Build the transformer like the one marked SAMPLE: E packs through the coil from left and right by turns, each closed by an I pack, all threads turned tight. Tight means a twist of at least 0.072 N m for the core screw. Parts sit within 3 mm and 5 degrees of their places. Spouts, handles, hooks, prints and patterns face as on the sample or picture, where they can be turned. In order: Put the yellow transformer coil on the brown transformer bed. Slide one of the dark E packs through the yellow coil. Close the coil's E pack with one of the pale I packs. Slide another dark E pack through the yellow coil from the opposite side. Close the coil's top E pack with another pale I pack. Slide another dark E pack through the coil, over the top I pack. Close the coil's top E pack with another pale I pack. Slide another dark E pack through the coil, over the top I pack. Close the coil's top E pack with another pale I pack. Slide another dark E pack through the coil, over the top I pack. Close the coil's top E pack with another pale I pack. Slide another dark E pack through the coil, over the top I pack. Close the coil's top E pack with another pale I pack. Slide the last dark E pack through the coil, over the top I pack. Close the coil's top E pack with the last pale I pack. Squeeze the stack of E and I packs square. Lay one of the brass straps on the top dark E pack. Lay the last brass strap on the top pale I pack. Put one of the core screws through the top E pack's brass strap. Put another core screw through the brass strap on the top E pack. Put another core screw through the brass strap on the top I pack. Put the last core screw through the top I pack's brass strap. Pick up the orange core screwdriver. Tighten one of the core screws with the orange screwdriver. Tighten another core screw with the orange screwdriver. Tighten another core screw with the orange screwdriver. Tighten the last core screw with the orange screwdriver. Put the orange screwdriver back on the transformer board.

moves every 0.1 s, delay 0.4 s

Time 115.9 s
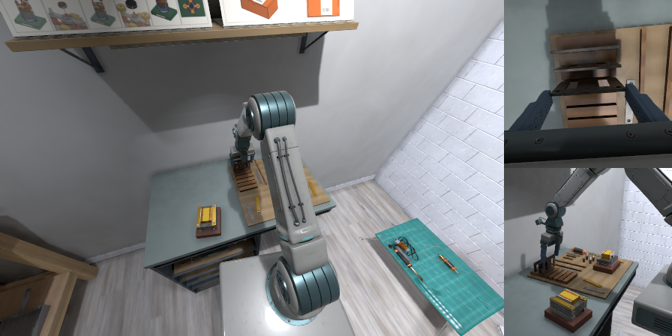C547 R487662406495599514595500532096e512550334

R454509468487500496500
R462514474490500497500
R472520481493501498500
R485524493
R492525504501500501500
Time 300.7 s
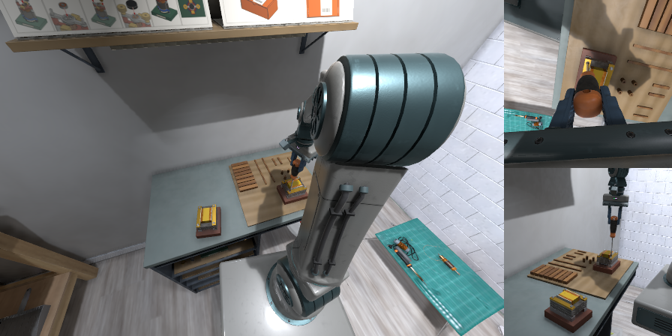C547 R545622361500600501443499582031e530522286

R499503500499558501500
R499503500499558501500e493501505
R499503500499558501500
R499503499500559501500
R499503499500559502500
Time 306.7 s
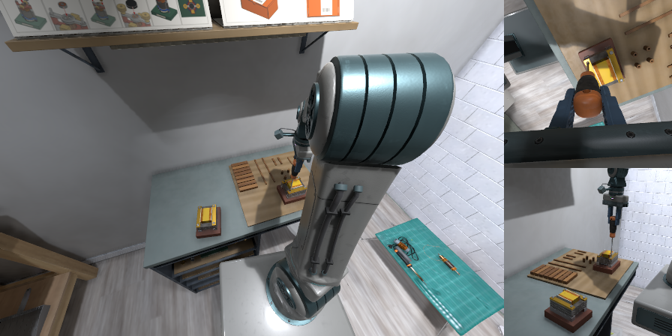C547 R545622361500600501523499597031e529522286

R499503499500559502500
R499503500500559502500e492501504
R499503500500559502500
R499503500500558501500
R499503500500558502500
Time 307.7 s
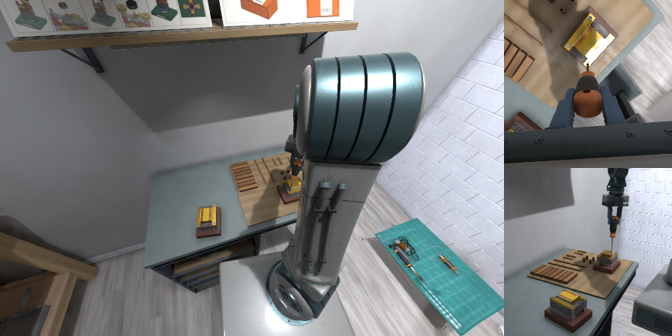C547 R545623361500600500586501448031e525522287

R499503500501558501500
R498503500501558501500
R499503500501558501500
R499503500501559501500
R499503500501555500500
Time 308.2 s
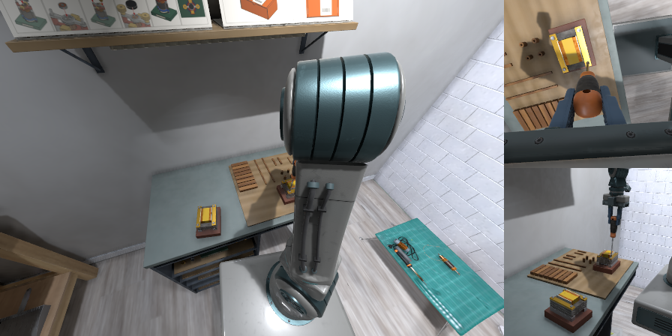C547 R545623361500600501493501400031e520523288

R499503500501536500500
R500503500500516500500
hold
R500503501500501500500
hold
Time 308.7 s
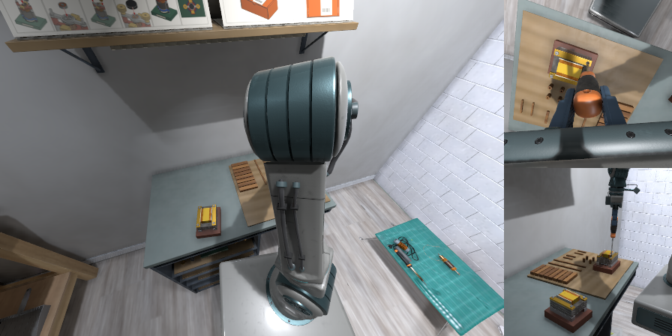C547 R545623360500600501420500440031e513524289

R500501500e496501501
R500498500
R500497500500489500500
R500498500500468500500
R501499500500450500500
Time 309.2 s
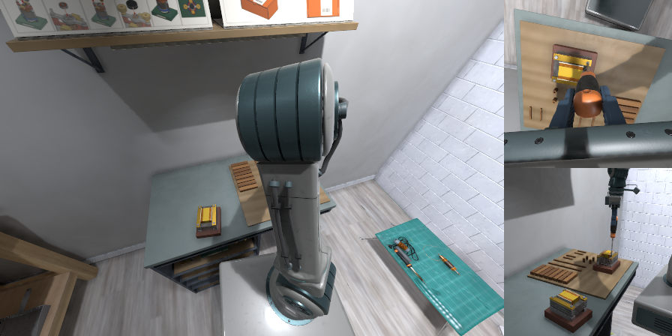C547 R545623361500600501417500445031e511525290

R501499501500444500500
R500499501500443500500
R500500501500443500500
R500500501499443500500
R500500500499443500500
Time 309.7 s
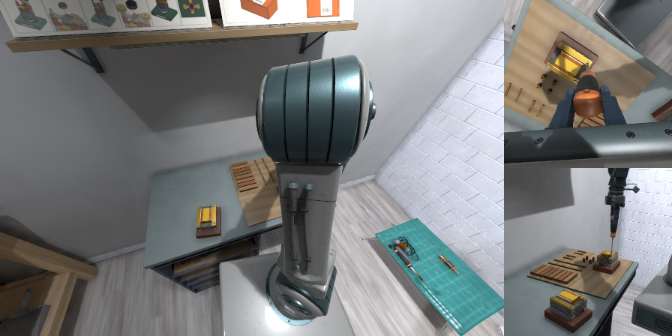C547 R545623360500600501452501412031e516523288

R499500500500443500500
R499500500500443500500
R499500500499443500500
R499500500499443500500
R499500499499443500500
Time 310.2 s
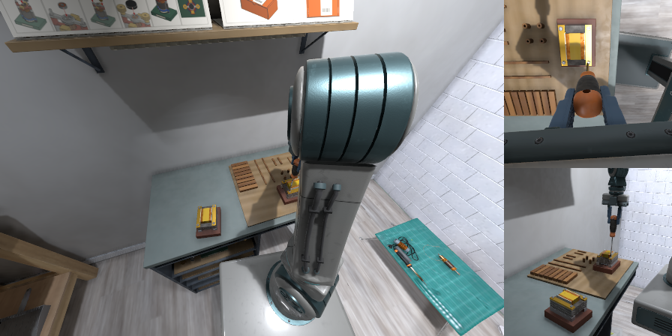C547 R545622361499600501556501417031e525522286

R500500499499443501500e500501501
R500500499499443501500
R499500500499443500500
R498500500500443500500
R499500499500443500500
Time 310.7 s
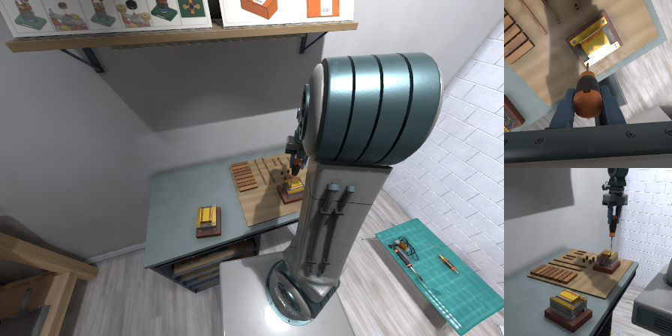C547 R545622361500600501600501491031e527522286

R500500499500443500500
R500500499499443500500
R500500500499443500500
R500500500500443500500
R500500499500442500500
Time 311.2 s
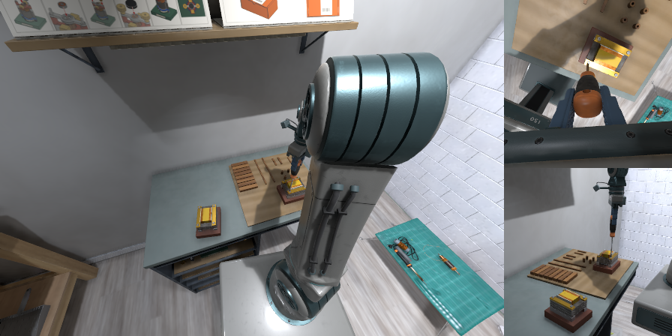C547 R545622361500600500554500584031e528522286

R501500499500442499500
R501501500500455499500
R501504500500476500500
R499505500500505500500
R499503500499532500500e494501504
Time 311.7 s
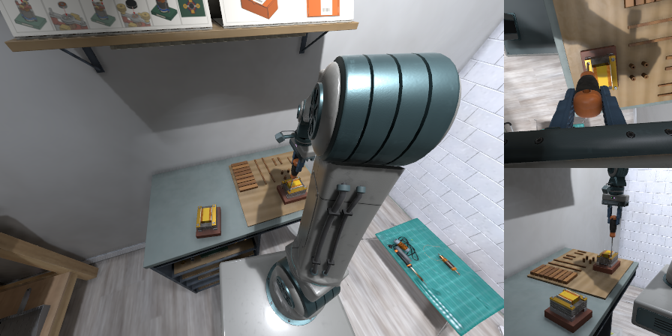C547 R545622361499600500467500595031e529522285

R499503500499550501500
R500503500499557501500
R500503499500559501500
R499503499500559501500
R499503500499558501500
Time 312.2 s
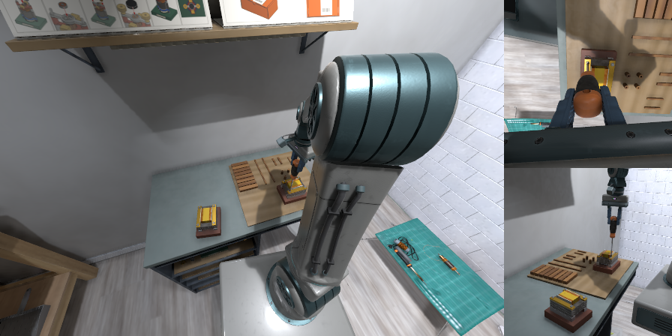C547 R545623361500600501464500593031e529522286

R499503500499558501500
R499503500499558501500
R499503499500559501500e493500503
R499503499500559502500
R499503500500558502500
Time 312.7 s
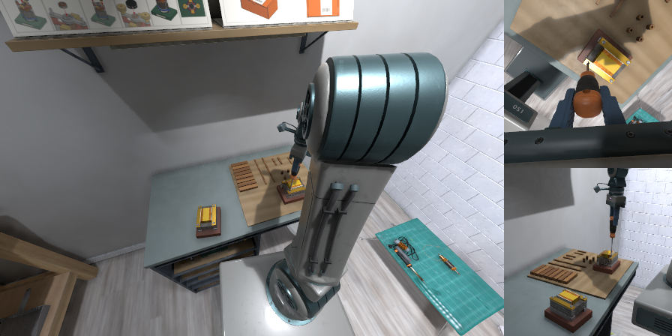C547 R545623361500600500558500581031e528522286

R499503500500558502500
R499503500500559502500
R499503500500559501500
R499503500501558501500e491502502
R499503500501558501500
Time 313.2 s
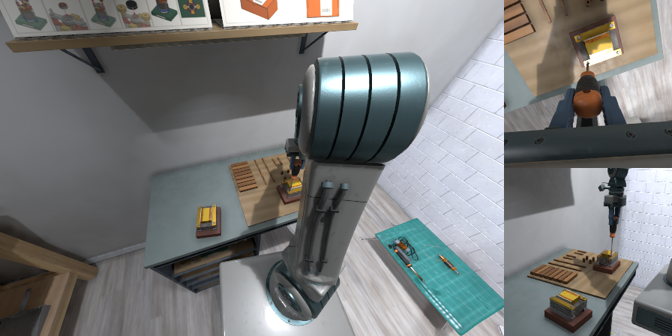C547 R545623361500600500599500486031e525522287

R499503500501558501500
R499503500501559501500
R499503500501559501500e485502503
R499503500501558501500
R499503500501558501500
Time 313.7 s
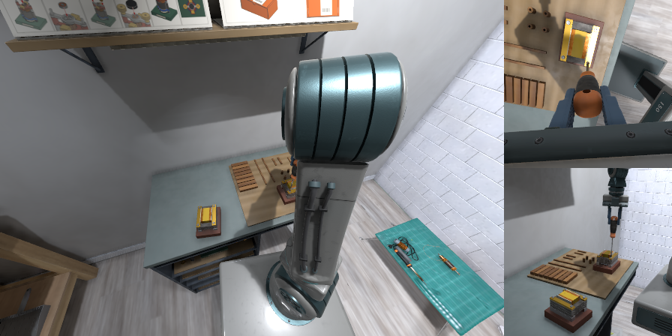C547 R545623361500600500542500409031e521523288

R499503500501559500500e473508507
R499503499501559500500
R499503500501547500500
R499503500500525500500
hold
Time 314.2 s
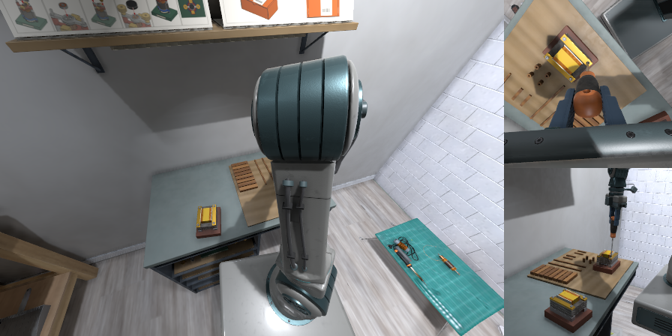C547 R545623361499600501446500416031e512525290

R500503500500502500500
hold
hold
R500500500
R500498500500497500500
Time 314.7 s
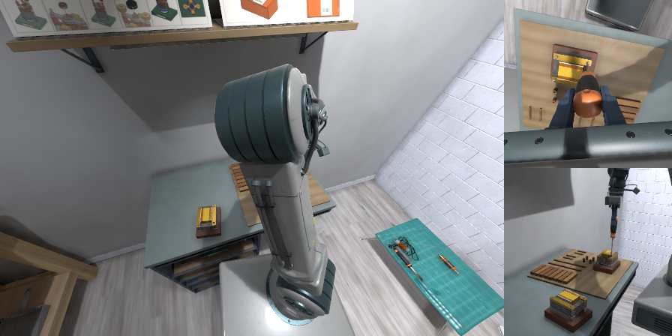C547 R545623361500600501417500444031e505527292

R500497500500478500500
R501498500500458500500
R501499500500446500500
R501500501500443500500
R500500501500443500500
R500500501500443500500
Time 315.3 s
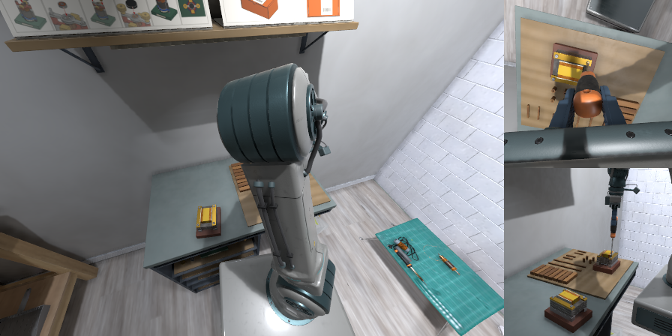C547 R545623360500600501423500436031e508526290

R500500501500443500500
R499499501500443500500
R499499501500443500500
R499500500500443500500
R500500500500443500500e503500501
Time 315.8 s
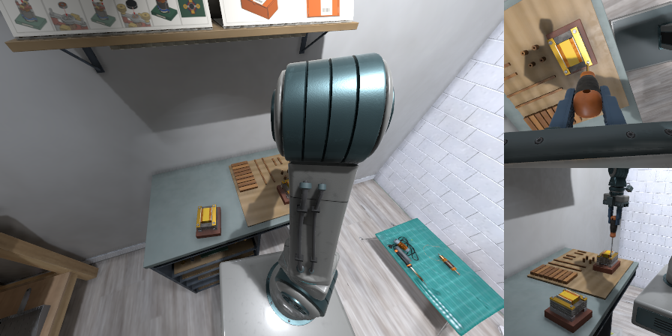C547 R545623361499600501509501400031e521523287

R499500500500443500500
R499500500499443500500
R499500499499443500500
R500500499499443501500
R499500499499443500500
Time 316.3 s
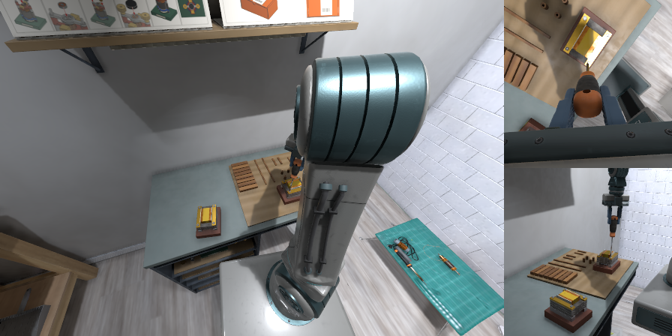C547 R545622361499600501588501453031e525522286

R499500500500443500500
R499500500500443500500
R500500499500443500500
R500500499500443500500
R500500499500443499500
